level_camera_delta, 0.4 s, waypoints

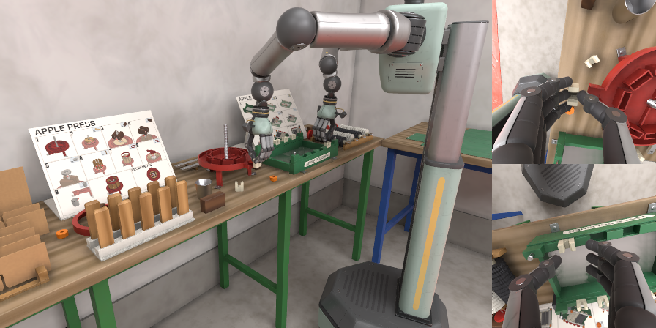R 355 391 1434, -6 100 0, -78 -5 -62, 39, tips 0 -29 145, 23 26 147, 0 27 147, -23 26 147. L 36 376 1103, -8 99 -10, -78 0 63, 10, tips 0 14 145, 23 -12 146, 0 -14 147, -23 -10 146. Base. Camera 499, 0 34 94, 100 1 0

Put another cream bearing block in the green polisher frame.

R414489513502503505488t500508498i500493499m500494499r500494499 L573514560507504494490t500498500i500499500m500503499r500500500 B500500500
